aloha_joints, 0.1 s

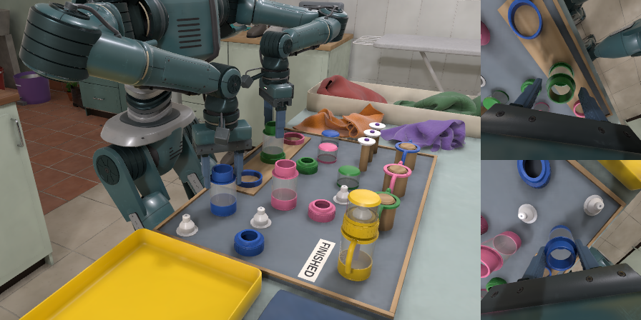R joints 99 58 -121 136 -103 71 -56, 299 -212 884, -1 0 -100, -71 -70 0, 54. L joints 80 28 -95 128 -103 88 -34, 292 59 905, 1 0 -100, -70 71 -1, 72. Torso joints 403. Base. Camera 692 -854 1291, -43 79 -43, 88 48 0
[1.392, 0.490, -1.651, 2.242, -1.805, 1.540, -0.597, 0.65, 1.731, 1.020, -2.114, 2.374, -1.803, 1.231, -0.981, 0.49, 0.403, 0.000, 0.000, 0.000]

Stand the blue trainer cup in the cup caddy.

[1.456, 0.512, -1.577, 2.237, -1.695, 1.582, -0.600, 0.74, 1.785, 1.011, -2.111, 2.388, -1.749, 1.245, -0.967, 0.45, 0.402, 0.000, 0.000, 0.000]
